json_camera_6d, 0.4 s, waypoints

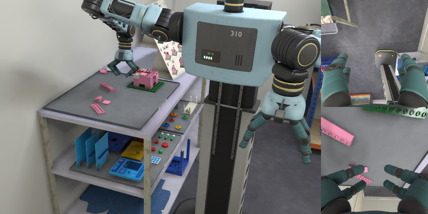R -178 -139 1628, -9 97 24, 96 15 -24, 35, tips 19 -26 110, 19 25 110, -19 26 110, -19 -25 110. L 253 86 761, -2 89 45, -90 -21 37, 112, tips 19 66 131, 19 -66 131, -19 -66 131, -19 66 131. Base. Camera 728, 2 -89 -45
{"right": {"position": [-0.178, -0.139, 1.628], "rotation": [0.266, -0.207, 0.942, 0.960, 0.150, -0.238], "gripper": 0.035, "thumb": [0.019, -0.026, 0.110], "index": [0.019, 0.025, 0.110], "middle": [-0.019, 0.026, 0.110], "ring": [-0.019, -0.025, 0.110]}, "left": {"position": [0.253, 0.086, 0.761], "rotation": [-0.429, 0.403, -0.808, -0.903, -0.210, 0.374], "gripper": 0.112, "thumb": [0.019, 0.066, 0.131], "index": [0.019, -0.066, 0.131], "middle": [-0.019, -0.066, 0.131], "ring": [-0.019, 0.066, 0.131]}, "base": [0.000, 0.000, 0.000]}

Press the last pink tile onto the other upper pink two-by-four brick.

{"right": {"position": [-0.202, -0.107, 1.592], "rotation": [-0.545, -0.161, 0.823, 0.831, -0.233, 0.505], "gripper": 0.035, "thumb": [0.019, -0.026, 0.110], "index": [0.019, 0.026, 0.110], "middle": [-0.019, 0.025, 0.110], "ring": [-0.019, -0.025, 0.109]}, "left": {"position": [0.253, 0.086, 0.761], "rotation": [-0.429, 0.402, -0.809, -0.903, -0.211, 0.374], "gripper": 0.112, "thumb": [0.019, 0.066, 0.131], "index": [0.019, -0.066, 0.131], "middle": [-0.019, -0.066, 0.131], "ring": [-0.019, 0.066, 0.131]}, "base": [0.000, 0.000, 0.000]}
